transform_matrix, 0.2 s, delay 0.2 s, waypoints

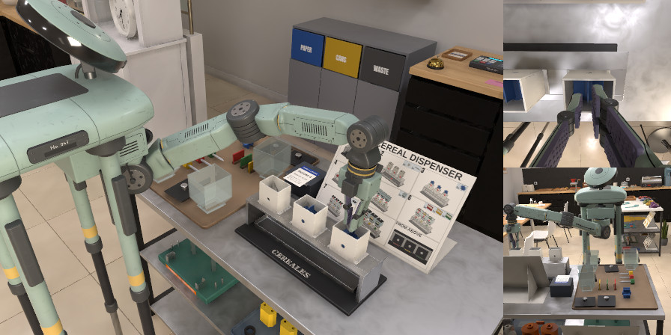R 496 -569 219, 0 0 -100, -3 -100 0, 13. Base. Camera -250 -961 892, 59 59 -54, 71 -71 0
matrix: 1.000 -0.031 0.002 0.496 -0.031 -1.000 0.005 -0.569 0.002 -0.005 -1.000 0.219; gripper: 0.013
base: 0.000 0.000 0.000

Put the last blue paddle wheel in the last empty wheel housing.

matrix: 0.999 -0.042 -0.002 0.517 -0.042 -0.999 -0.002 -0.517 -0.002 0.002 -1.000 0.248
